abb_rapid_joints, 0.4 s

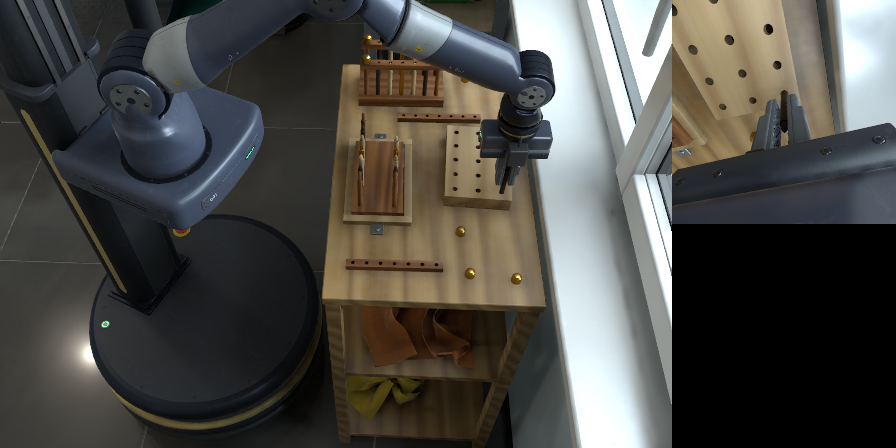R joints -23 64 51 0 65 88, 619 235 71, 0 0 -100, 91 41 0, 10. Torso joints 467. Base. Camera 749 -577 992, -31 51 -80, 88 47 -4
MoveAbsJ [-22.8,64.1,51.4,-0.2,64.5,88.5], vmax, fine, tool0;
g_MoveTo 10.3;
Set_torso [466.7];
Set_base [0.0,0.0,0.0];

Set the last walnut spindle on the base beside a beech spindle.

MoveAbsJ [-22.8,64.0,51.3,-0.3,64.7,88.4], vmax, fine, tool0;
g_MoveTo 0.0;
Set_base [-0.1,0.1,0.0];
